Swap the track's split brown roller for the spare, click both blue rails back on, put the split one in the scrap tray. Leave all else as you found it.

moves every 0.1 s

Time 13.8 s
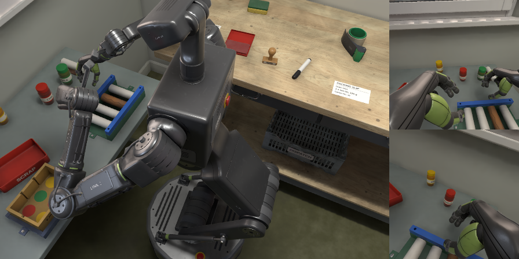C554 R397742487480593469409495542035t515522624i524572625m506572625r490540566l478539559e484708545 L403721448508582556598504480035t515478624i524428625m506428625r491460566l479461559e411730356

L506506506499502501500
L514511512497503501500
R502498499 L521516518496504502500
L526519524495506503500
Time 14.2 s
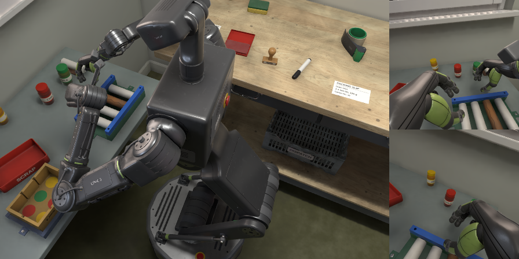C554 R397742487480593469409495542035t515522624i524572625m506572625r490540566l478539559e484708545 L409727454509585552596505474035t515478624i524428625m506428625r491460566l479461559e412732361

L529522527493507502500
L529524528493507502500
L528526526494506503500
L525530523494506503500e507507522
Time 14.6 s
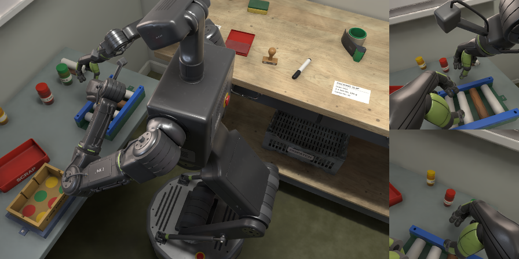C554 R397742488480593469409495542035t515522624i524572625m506572625r490540566l478539559e484708545 L422739466511590542593506464035t515478624i524428625m506428625r491460566l479461559e414736374

L523532521495505502500e508507517
L519532517496504501500e509509512
L515529513497504501500
L510520508498503501500
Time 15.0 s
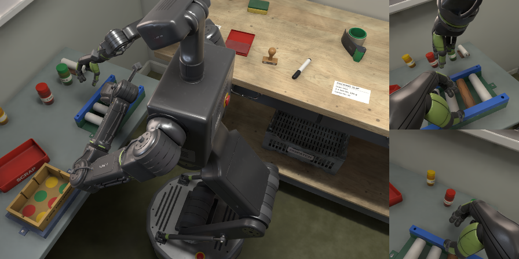C554 R397742488480593469409495542035t515522624i524572625m506572625r490540566l478539559e484708545 L429753474511593535590505457035t515478624i524428625m506428625r491460566l479461559e418739380

L506511504
L503505501
hold
hold
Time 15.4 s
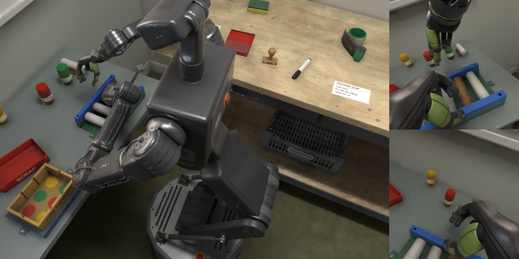C554 R397742488480593469409495542035t515522624i524572625m506572625r490540566l478539559e484708545 L430755475511593535590505457035t515478624i524428625m506428625r491460566l479461559e419741381

R501505500 L501503498
R501513502 L502509498
R502525504500501501500 L502517497
R502535506501502501500 L502523497
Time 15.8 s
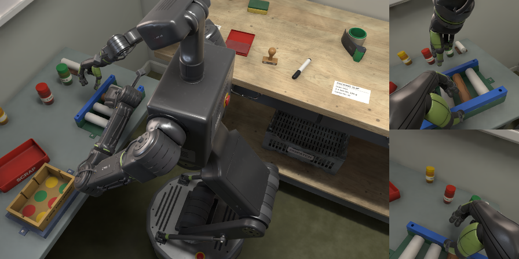C554 R397751489479593469410494543035t515522624i524572625m506572625r490540566l478539559e486710545 L431761474511593535590505457035t515478624i524428625m506428625r491460566l479461559e420742379

R502536505 L502523497e505506491
R502532502500501500500 L502520498e503504493
R501526501 L501515499500500500500
R501520499 L501510499
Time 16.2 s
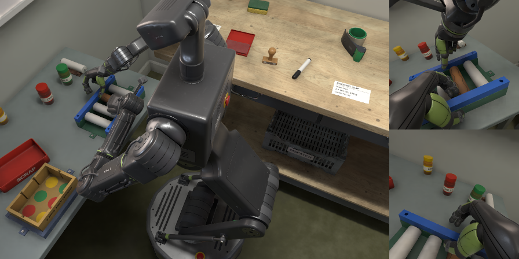C554 R397765491479593470410494544035t515522624i524572625m506572625r490540566l478539559e489716544 L431769474511593535590505457035t515478624i524428625m506428625r491460566l479461559e422745376

R501516499
R501512499
R501506499 L501499499
hold
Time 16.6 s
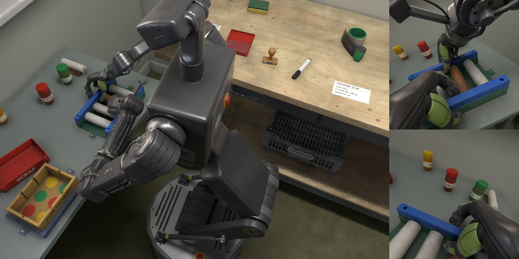C554 R397769491479593470410494544035t515522624i524572625m506572625r490540566l478539559e489719543 L431770474511593535590505457035t515478624i524428625m506428625r491460566l479461559e423745375

hold
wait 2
R499498499501500501500t500505500i500495500m500495500 Lt500495500i500505500m500505500
R499497499
Rt500505500i500495500m500495500 Lt500495500i500505500m500505500
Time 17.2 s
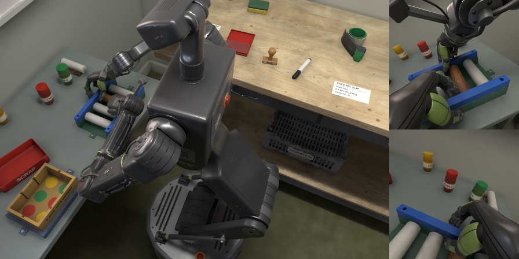C554 R397769491478593470410493544026t515526624i524568625m506567625r490540566l478539559e489719543 L431770474511593535590505457027t515474624i524432625m506433625r491460566l479461559e423745375

Rt500504500i500495500m500495500 Lt500496500i500505500m500505500
Rt500504500i500495500m500495500 Lt500496500i500505500m500505500
Rt500504500i500495500m500495500 Lt500496500i500505500m500505500
Rt500504500i500495500m500495500 Lt500496500i500506500m500505500
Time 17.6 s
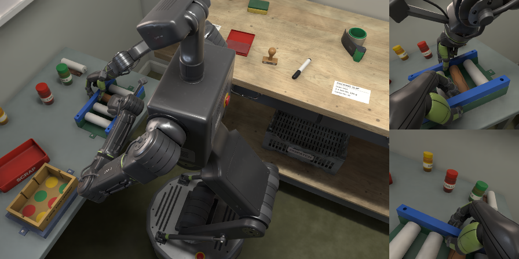C554 R397769491478593470410493544016t515530625i524562626m506561626r490540566l478539559e489719543 L431770474511593535590505457017t516469624i524437626m506437626r491460566l479461559e423745375

Rt499500500i500495500m500495500 Lt500496500i500501500m500500499
Ri500494500m500499500 Lt499495500
Rt501516495i499493497m500493496r500501499 Lt501486496i498509497m500508497r500500499l500500499
Rt503531488i497487494m499487493r500500497l501500497 Lt503473488i497518493m499517493r500500497l500500497
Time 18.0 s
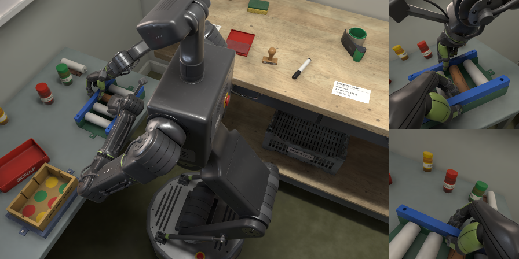C554 R397769491478593470411493544014t515531625i524559626m506559625r490540566l478539559e489719543 L431770474511593535590505457014t515466625i524437626m506437625r491460566l479461559e423745375

Rt505541480i496481491m499482490 Lt505463480i496524490m499522489
R500495499t505539480r500500497 L500495498i496522491m499520490r499500497l501500497
R500490499m499481490r500500497l501501498 L500491498t505464481r499500497
R500485499i496480491l501501498 L500486498r500500497l501499498
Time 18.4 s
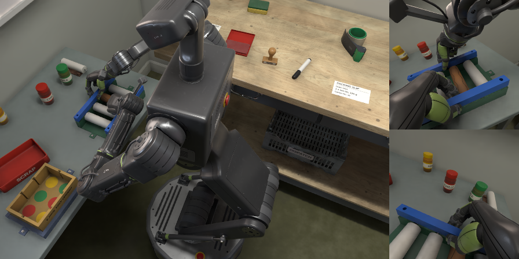C554 R397767491478593470410493544011t516533624i525559625m508559625r490540562l479540555e489719543 L431768474511593535590505457011t515465624i522439626m506439625r490460561l479461555e423745376

R501483499r500500497l500500498 L501483497r500500497l500500498
R501486498l500500498 L501486499
R499487498r500501497l500500498 L500488500r500499497l500500498
L499492499
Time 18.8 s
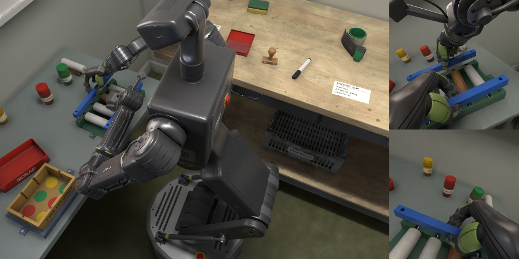C554 R397762491478593470410493544011t516533624i526559625m508559625r490540559l479540553e488716544 L431763474511593535590505457011t515465624i522439626m506439625r490460559l479460553e421744378

R501497500r500501498l500501498 L500496499
Lt504465481r500499498l500499499
R501498499
Rt505538480r500501499l500501499
Lr499498499l500499499
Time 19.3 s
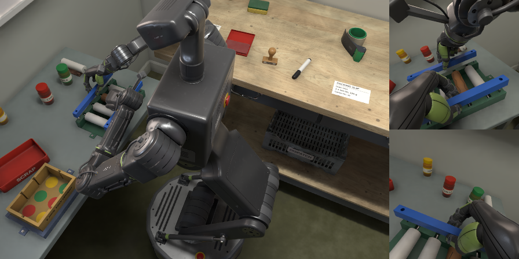C554 R397761491478593470410493544011t516533624i526559625m508559625r490541557l478541551e488716544 L431763474511593535590505457011t515465624i522439626m506440625r490458556l478459551e421744378

R499496500t505533484i495483493m497483491r500501499 L499497497500502500500t503469485i499519492m499517492
R497492502500501500500t505530487i495485494m497485492r499502499 L497493495500504500500t502472487i499517493m499515493
R491494507500503500500t504528489i496486495m497486493 L492489491500508500500t502475489i499516494m499514494
R483501515500506499500t504526490i497486495m498487494 L486487486500513500500t502476490i498513495m499513494e483482475
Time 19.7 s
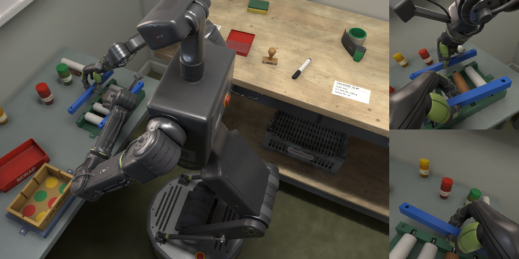C554 R394760494477593471412493547012t517533624i524560626m506559625r490543556l478542551e487715544 L429760471515593533585505448012t515466624i524440625m506440625r490457556l478458551e419741375

R477511521500508499500t503524491i498486495m499488495 L482488483501516500500t502477491i498512496m500512495e482479467
R474521523500509499500i498487495m499489495 L482493482501517500500t502478492e485480464
R476527523500509499500t502523491m499490495 L483497481500517500500i498511496m499511495
R480527520501507500500i498488495 L483499482500518500500t502479492m499511495
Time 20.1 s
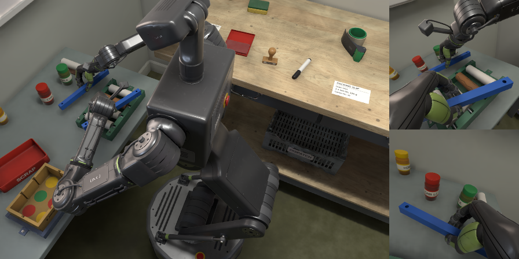C554 R382770504476593474419495558012t517532624i524560626m506559625r489543556l478542551e482718541 L421758463523593528569505428012t514467624i524440625m506440625r490457556l478458551e412732360

R486525514501505500500 L483501482501518500500
R493520507500503500500t502522492 L483502482501517500500t503479492
R498514502i498489496 L483502482500517500500i498510497
R501510499m500491496 L483501483500517501500
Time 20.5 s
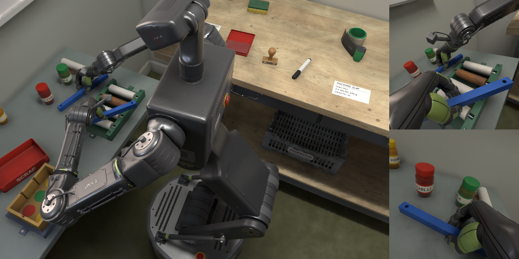C554 R379778507475593474421495561012t517532624i524560625m506559625r489543556l478542551e480722537 L413759456530593521547505412012t515467624i524440626m507440625r490457556l478458551e410724348

R502506499 L483501483501517501500
R502504499 L483502483500518500500
L483503484500518500500
L483502484500517500500
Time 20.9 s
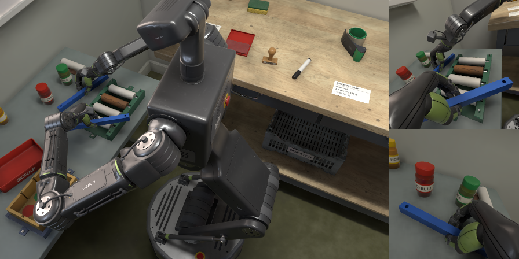C554 R379778508474593475421494561012t517532624i524560625m506558624r489543556l478542551e480723537 L406760448534593513523506403012t515467624i524440626m507440625r490457556l478458551e408718344

L483502483500518500500
L484502484500518500500
L484505484501518500500
L483510483501518501500e497500510
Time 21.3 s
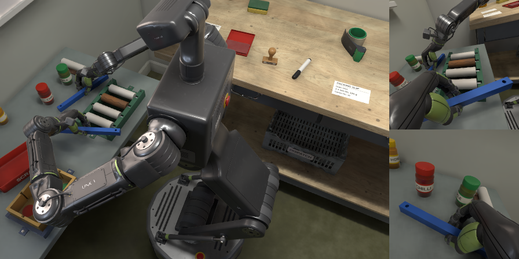C554 R379778507474593475421494561012t517532624i524560625m506558624r489543556l478542551e480723537 L398763441537593505496507400012t515467624i524440626m507440625r490457556l478458551e408718346

L484520484500517501500
Rt500522492m499492497 L486530486500515501500
L491533489500511500500
L495526493500506500500t504480492
